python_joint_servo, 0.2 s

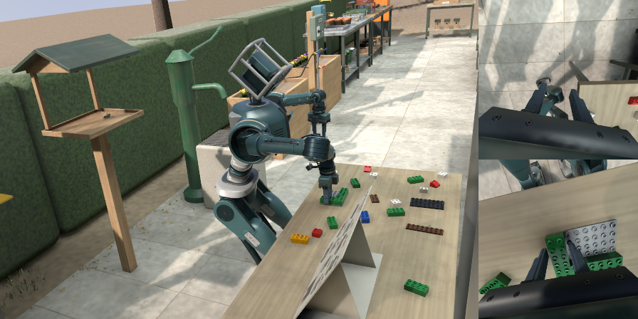R joints 98 28 -119 122 -97 65 102, 332 -86 26, 0 0 -100, 14 99 0, 40. L joints 114 114 -106 135 -92 102 -92, 232 426 133, -1 0 -100, 91 -42 -1, 45. Torso joints 297. Base. Camera 537 -1750 917, -31 87 -38, 95 29 -10
right.servo_j([1.715, 0.484, -2.077, 2.131, -1.701, 1.129, 1.784])
right.gripper.move(0.040)
left.servo_j([1.992, 1.983, -1.850, 2.355, -1.602, 1.774, -1.606])
left.gripper.move(0.045)
torso.move(0.297)
base.move(0.000, 0.000, 0.000)

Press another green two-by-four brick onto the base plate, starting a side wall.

right.servo_j([1.714, 0.487, -2.075, 2.130, -1.697, 1.128, 1.780])
right.gripper.move(0.042)
